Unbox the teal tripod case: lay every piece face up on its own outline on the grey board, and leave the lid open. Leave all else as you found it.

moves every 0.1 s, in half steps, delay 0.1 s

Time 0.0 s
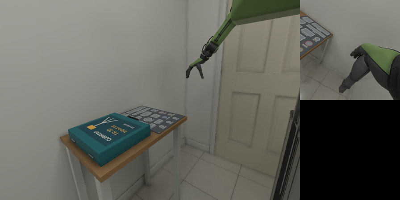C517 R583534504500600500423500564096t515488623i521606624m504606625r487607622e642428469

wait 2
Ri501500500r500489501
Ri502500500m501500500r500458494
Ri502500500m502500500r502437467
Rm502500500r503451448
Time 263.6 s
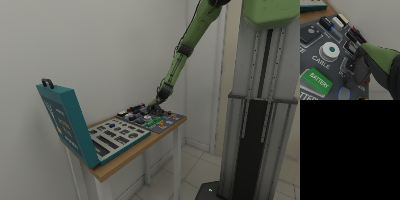C517 R506591464511598515426498567029t516516607i516577607m507544574r490540566e557488471

R497464496503498506500
R476458487505502509500
R450462477506506513500t500504499i500496500
R426476464504510514500t501508500i501495500
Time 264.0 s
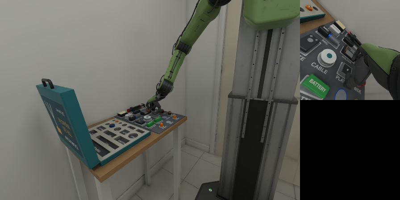C517 R503583462506598517426492567029t516516607i516577607m507544574r490540566e554483474

R411490458504512514500t500503500i500497500
R405498457502514512500t500501500i500498500
R405498459499514510500t500501500i500495501
R405498459499516508500
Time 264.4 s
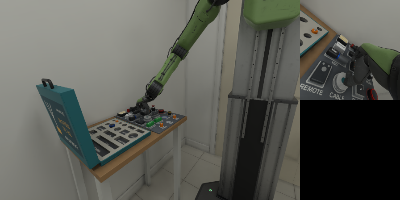C517 R484582454499598519434485574022t516521606i517573607m507544574r490540566e547490465

R403496459497516506500t501503500i501496500
R403496459495516505500t501504500
R406496461493516505500t501503499i501496498
R410496464490516503500t500501500i500499500
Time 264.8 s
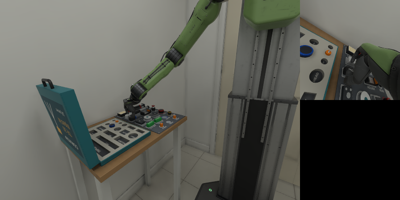C517 R464582445497599516444485581015t517525607i518568608m507544574r490540566e537498449

R419498467488514502500t500501499i500498499
R440504476488510502500t500500501i499502501
R464508485490506501500
R483506494494502501500
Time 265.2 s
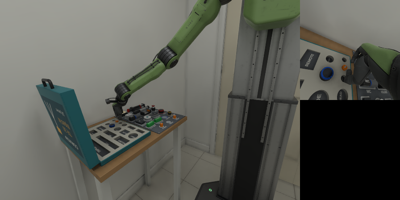C517 R448582438497600508452491587014t517526606i517567607m507544574r490540566e525499430

hold
hold
hold
hold
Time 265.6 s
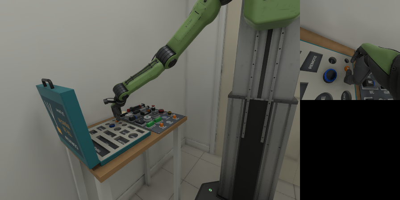C517 R447583438497600507452493587015t517526607i517568608m507544574r490540566e523499427

R500512502498500498500
R503522504496500499500
R502524502496500499500
R502516500496500499500
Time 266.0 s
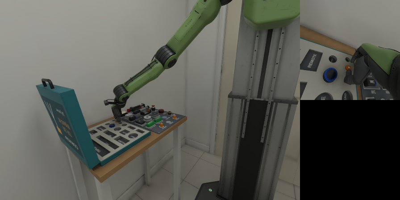C517 R447586438498600505452495588015t517526607i517568608m507544574r490540566e523498425

R500512500
R500508500498500500500
hold
Rt500500499
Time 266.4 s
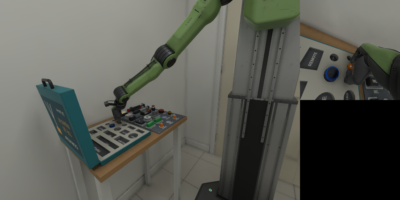C517 R447588438498600502452497588014t517526607i517568608m507544574r490540566e521498422

hold
Rt501505500i501495500
hold
Ri500495500
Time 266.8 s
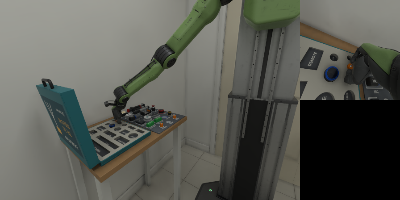C517 R447588438498600502452497588011t517528606i518566608m507544574r490540566e521498422

Rt500502500i500495500
Ri501495500
Rt500502500i501495500
Rt500500499i500498499
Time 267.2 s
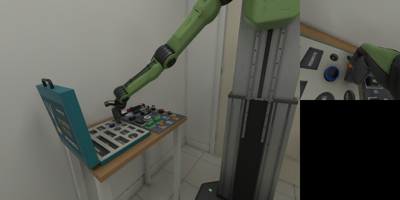C517 R447588438498600502452497588007t518530606i518560608m507544574r490540566e521498422

Rt500504497i500496497m500500498r500500498
Rt500508496i501493495m500500497r500500497
Rt501508497m500500497r500500497
Rt501508497i502490496m500500497r500500497
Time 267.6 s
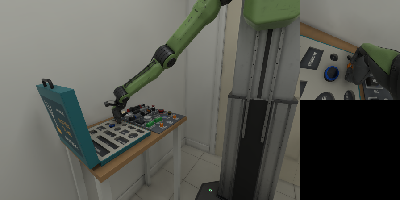C517 R447588438498600502452497588005t518532606i518560607m507544571r490540563e521498422

Rm500500497r500500497
Rm500500497r500500497
Rm500500497r500501497
hold
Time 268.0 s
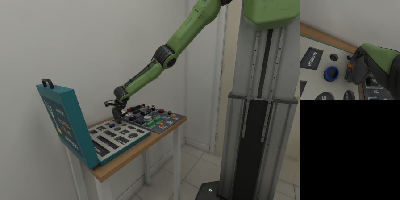C517 R447588438498600502452497588005t518532606i519560608m507544568r490540560e521498422

Rm500500497r500501498
R500498498
R500494498502500500500m500501497r500501498
R500490500
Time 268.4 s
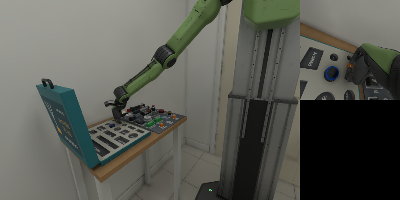C517 R447588438498600503452497588005t518532606i519560608m507544564r490542557e521498422

R500480500506502499500
R502466498508504499500
R520462497510506501500
R552470497512508502500
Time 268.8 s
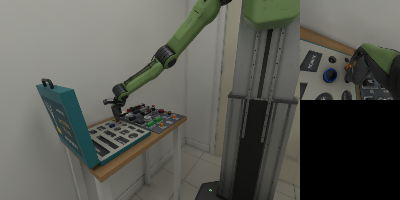C517 R448583438499600507454493588005t518532606i519560608m507545563r490542556e522498425

R584482496511510505500
R607492497509510505500
R615500496505512503500
R614502494503512504500
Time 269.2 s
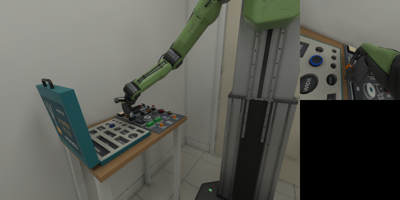C517 R466579438496599515460485590005t518532606i519560608m507545563r490542556e533501439

R612504495498512502500
R614504494498512502500
R615504496496514501500
R615504496494514501500
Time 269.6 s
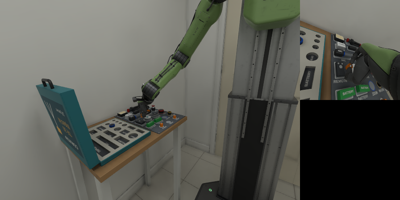C517 R489579437495599515469484594005t518532606i519560608m507545563r490542556e546502451

R614502494492514499500
R614502494492514497500
R606508495490514497500
R596518497490514497500
